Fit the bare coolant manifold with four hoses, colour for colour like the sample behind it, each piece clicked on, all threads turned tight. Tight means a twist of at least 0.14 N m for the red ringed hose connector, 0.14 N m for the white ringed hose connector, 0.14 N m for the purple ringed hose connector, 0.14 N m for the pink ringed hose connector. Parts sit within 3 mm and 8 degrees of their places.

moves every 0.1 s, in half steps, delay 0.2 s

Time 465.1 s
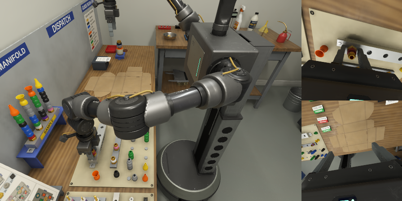C540 R447585505500600500497500600110e507515528 L438672358500600500479500598036e488580331

L502498499500360500500e502500496
L503502500500360500500e502502499
L500500500500360500500e500498500
L501500502500362500500
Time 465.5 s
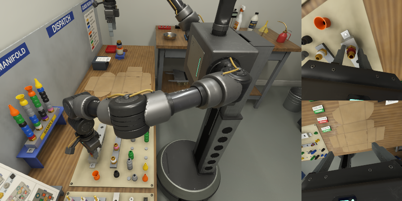C540 R447585506500600500497500600110e507516528 L438672358500600500411500545036e488580331

L501500502500362500500e500498500
L502500499500362500500e500496500
L500498500500362500500e498494501
L500498500502360499500e500498503
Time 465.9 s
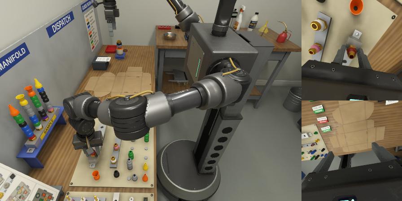C540 R447585506500600500497500600110e507516528 L438672358499600500409499459036e488580331

L501500502502360499500
L500500500500370500500e500498503
L500502500500384500500
L500498500500418500482
